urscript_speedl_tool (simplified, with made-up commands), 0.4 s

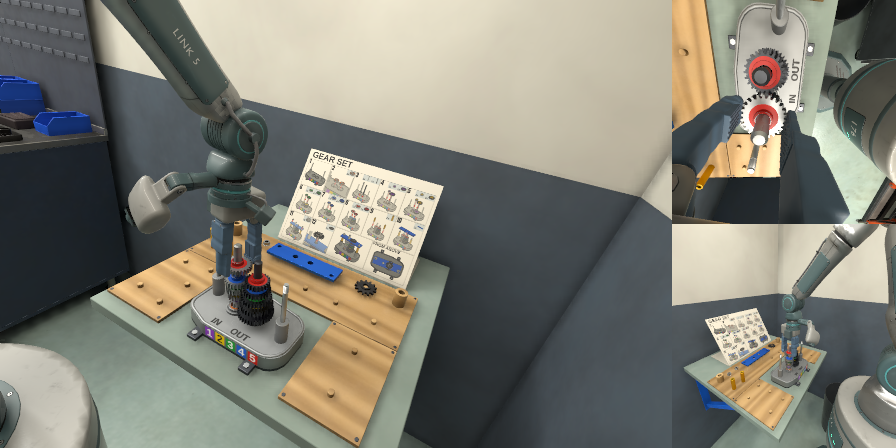R -150 361 473, -4 100 -6, -63 -7 -77, 50. Base. Camera 503, 7 45 89, 99 -16 0

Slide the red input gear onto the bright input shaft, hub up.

speedl(in_tool([0.000, -0.002, 0.036, 0.00, 0.00, 0.00]), a=5)
rq_move(144)
set_base([0.000, 0.000, 0.000])
